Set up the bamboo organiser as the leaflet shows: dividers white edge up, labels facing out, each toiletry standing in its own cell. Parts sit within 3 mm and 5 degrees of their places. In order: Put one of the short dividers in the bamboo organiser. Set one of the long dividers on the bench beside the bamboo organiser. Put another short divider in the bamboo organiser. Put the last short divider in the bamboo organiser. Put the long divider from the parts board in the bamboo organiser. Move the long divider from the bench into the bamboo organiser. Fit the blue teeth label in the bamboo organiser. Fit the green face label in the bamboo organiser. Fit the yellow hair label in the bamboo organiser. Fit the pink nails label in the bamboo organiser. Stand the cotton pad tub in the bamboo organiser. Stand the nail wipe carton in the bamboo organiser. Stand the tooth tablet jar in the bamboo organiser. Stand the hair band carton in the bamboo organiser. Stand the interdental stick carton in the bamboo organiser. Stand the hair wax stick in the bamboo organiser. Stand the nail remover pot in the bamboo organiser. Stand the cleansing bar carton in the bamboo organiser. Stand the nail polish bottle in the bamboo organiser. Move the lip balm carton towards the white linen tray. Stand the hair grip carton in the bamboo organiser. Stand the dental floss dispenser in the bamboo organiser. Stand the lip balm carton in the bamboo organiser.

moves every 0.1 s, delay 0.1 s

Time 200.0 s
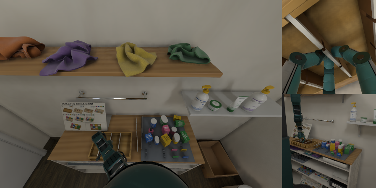C544 R435723322494593536452466581001t500493651i511506653m494503651e473636273 E508544

Rt500490500i506503499m494503500
Rt500488501i505503500m494503499
Rt500494501i502501500m492504501
Rt500499501
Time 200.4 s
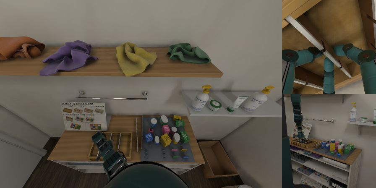C544 R435724321494593536452466581018t500481651i517510652m489507651e473636273 E508544

Rm496502502
hold
Rt500501500
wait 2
R500495500t500499500
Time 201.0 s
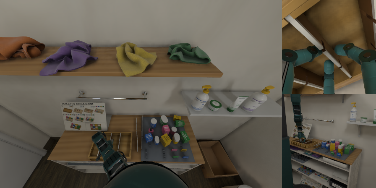C544 R435724321494593536452466581024t500480652i518510653m483510652e473636273 E508544

R500490500
R501482500
R504475501500503501500
R513477505497515505500
